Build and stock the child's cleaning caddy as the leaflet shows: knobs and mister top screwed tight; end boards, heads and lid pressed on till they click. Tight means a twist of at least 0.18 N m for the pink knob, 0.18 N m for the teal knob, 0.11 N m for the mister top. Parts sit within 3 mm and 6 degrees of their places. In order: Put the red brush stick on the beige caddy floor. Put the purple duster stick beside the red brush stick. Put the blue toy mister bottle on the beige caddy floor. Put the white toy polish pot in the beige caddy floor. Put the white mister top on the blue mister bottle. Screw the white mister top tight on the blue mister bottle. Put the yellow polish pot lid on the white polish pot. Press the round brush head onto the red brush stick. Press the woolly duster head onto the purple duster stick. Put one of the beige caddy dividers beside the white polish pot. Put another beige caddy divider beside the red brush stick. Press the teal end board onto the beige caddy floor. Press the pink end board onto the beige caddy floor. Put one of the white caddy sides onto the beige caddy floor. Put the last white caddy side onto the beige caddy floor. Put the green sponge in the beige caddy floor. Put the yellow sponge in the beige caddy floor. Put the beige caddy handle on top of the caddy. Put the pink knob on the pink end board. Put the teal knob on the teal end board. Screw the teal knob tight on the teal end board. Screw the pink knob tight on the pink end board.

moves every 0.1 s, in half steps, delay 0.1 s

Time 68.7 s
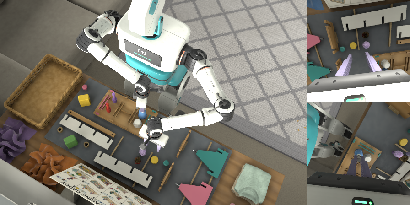C564 R497869420499600500488500401014e439768453 L511869368500600500411500546053e584795384

hold
hold
R498512500500502500515
R498500500500502500510
R498498500
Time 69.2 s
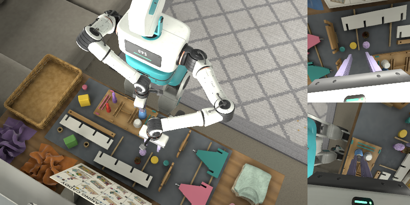C564 R497869420500600500471500404014e440767453 L511869367500600500411500546053e584795384

R500498500500492500500
R500498500500454500500
R500500500500414500500
R500502500500398500500
R500502500500394502500
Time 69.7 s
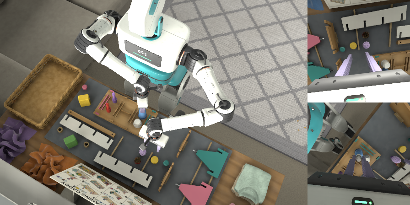C564 R497869420500600500515500401024e437770452 L510869367500600500411500546053e584795384

R500500500500394500500
R500500500500394500500
R500502498498394500500
R500502500500402500500
R500502500500440500500
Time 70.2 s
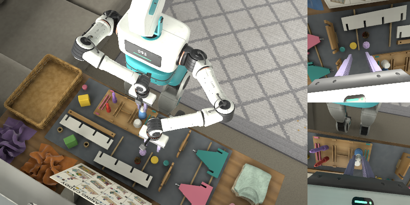C564 R497869420500600500592500460024e432778449 L510869367500600500411500546053e584795384

R500500500500480500500
hold
R500500500500500500476
hold
R500502500
hold
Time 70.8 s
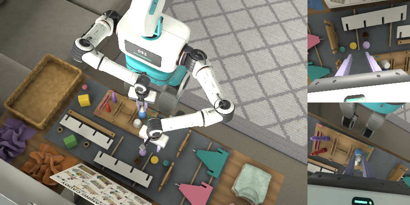C564 R497869420500600500597500477024e431780449 L510869367500600500411500546053e584795384

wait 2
R500504500
R500518500
R500532500500508500500
R500534500500544500500
R500532502502582500500
